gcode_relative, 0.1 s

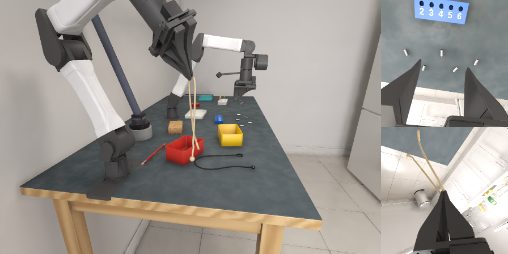R 279 -311 1134, 61 -8 -79, 60 70 40, 2. L 398 293 968, -4 -2 -100, 2 100 -2, 75. Camera 372 -773 1171, -18 93 -32, 98 18 -2

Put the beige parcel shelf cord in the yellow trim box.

T1 G91 G1 X4.3 Y21.2 Z-2.7 A3.0 B1.4 C0.3 S0.0
